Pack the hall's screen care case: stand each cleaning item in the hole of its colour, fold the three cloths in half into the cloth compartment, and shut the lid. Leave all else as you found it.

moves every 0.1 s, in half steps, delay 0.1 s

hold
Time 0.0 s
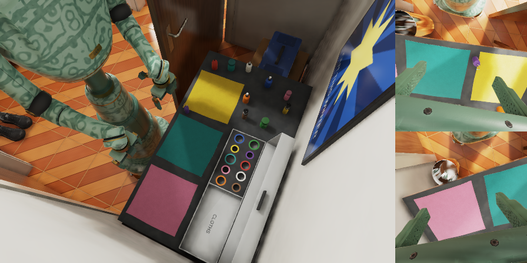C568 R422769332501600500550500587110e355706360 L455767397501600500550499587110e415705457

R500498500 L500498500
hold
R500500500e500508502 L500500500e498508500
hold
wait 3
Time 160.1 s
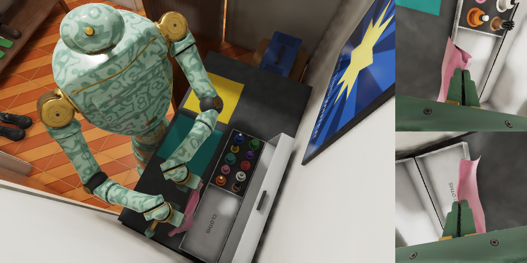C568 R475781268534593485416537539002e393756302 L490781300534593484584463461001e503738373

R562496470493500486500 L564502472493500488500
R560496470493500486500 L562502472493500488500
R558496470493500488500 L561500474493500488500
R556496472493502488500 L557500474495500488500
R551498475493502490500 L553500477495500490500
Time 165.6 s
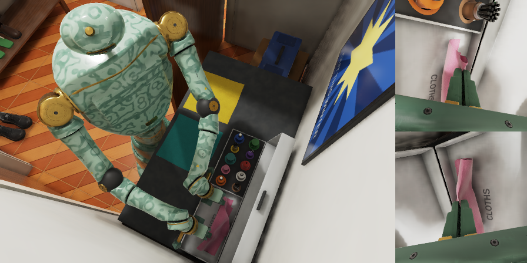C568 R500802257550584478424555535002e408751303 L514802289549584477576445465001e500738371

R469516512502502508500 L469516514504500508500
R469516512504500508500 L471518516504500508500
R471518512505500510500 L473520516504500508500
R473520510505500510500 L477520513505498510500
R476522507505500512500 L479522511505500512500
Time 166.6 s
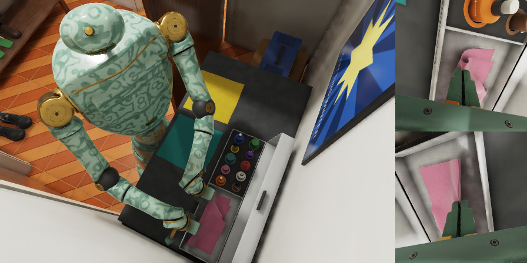C568 R487813262535593485416538539002e404755305 L501813294534593484584463461001e495743372

L494506504
hold
R498498498 L500500502
hold
R498498498500502500518 L500500502500500500518
hold
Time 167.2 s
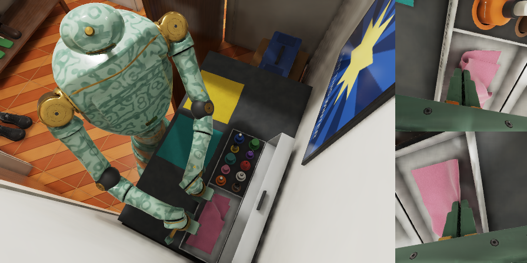C568 R486815263532594486415534539002e405754305 L500815295531594486585466460001e494743372

hold
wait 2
L500498500
hold
hold
R500498502
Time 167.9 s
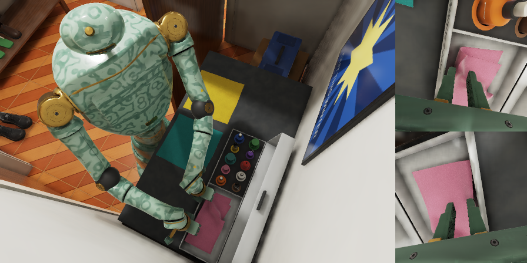C568 R485815263531594486415534540020e405754305 L500815295531594486585466460019e494743372

R500492502 L500492500
R500486502 L500484500
R498476500 L498474502
R496466502 L496468502
R496462502 L496464502e518490503
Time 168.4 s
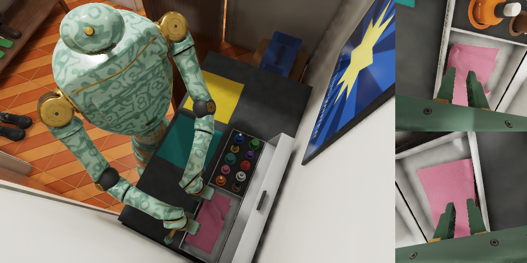C568 R485811263531594486415534540020e404754305 L500811295531594485585466460019e496743372

R494464502 L494464502
R494468502 L494466502
R496472502e500502502 L496472502
R498484502 L498484502
hold
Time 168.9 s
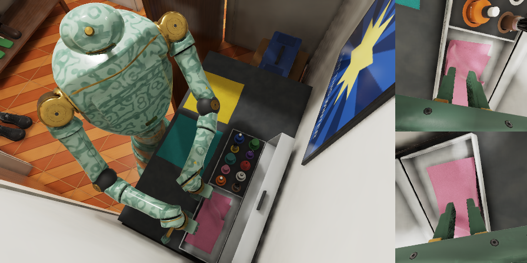C568 R484802263532594486415535540020e402755304 L499802296531594485585466460019e500741373

hold
R500498500
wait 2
L498498500
R498498502
hold
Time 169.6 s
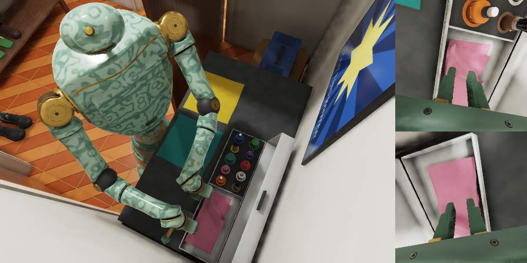C568 R484802263531594486415534540020e402755304 L499802296531594486585466460019e500741373

hold
hold
R506506498498500500493 L504504498500504500493
R514514493498500498500 L510510495500510500500
R521520491498500494495 L515516491500514500496
R523524489498500494500 L521520489500516500500
